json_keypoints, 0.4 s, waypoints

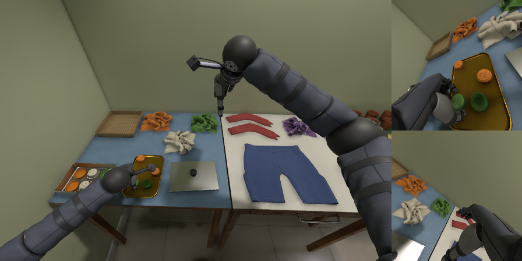R 606 -76 323, 0 0 -100, 100 0 0, 96, tips 15 -12 123, 21 106 124, 4 106 125, -13 107 122, -28 104 102. L 469 260 22, 0 0 -100, -91 -42 0, 28, tips 15 -17 125, 15 -77 126, 6 -43 74, -10 -40 66, -22 -39 59. Base. Head 0 43. Camera 133 1 635, 73 1 -68, 1 -100 0
{"right": {"points": [606.0, -76.0, 442.5, 547.9, -76.1, 322.6, 663.9, -76.1, 322.5], "thumb": [14.9, -12.0, 123.1], "index": [21.1, 105.6, 124.2], "middle": [3.9, 106.3, 125.3], "ring": [-12.6, 106.7, 121.6], "little": [-28.2, 104.3, 102.2]}, "left": {"points": [469.3, 260.7, 142.1, 447.5, 250.2, 22.2, 490.7, 270.3, 22.1], "thumb": [14.9, -17.4, 124.6], "index": [15.0, -76.7, 125.6], "middle": [6.1, -43.5, 74.1], "ring": [-10.0, -39.8, 66.2], "little": [-21.7, -38.6, 59.2]}, "base": [0.0, 0.0, 0.000], "head": [0.009, 0.754]}

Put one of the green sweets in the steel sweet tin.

{"left": {"points": [469.7, 260.9, 142.6, 452.6, 252.6, 22.7, 486.4, 268.3, 22.6], "thumb": [15.0, -24.5, 124.7], "index": [15.1, -67.2, 125.7], "middle": [6.1, -43.5, 73.8], "ring": [-10.1, -39.8, 66.4], "little": [-20.7, -38.0, 58.0]}}
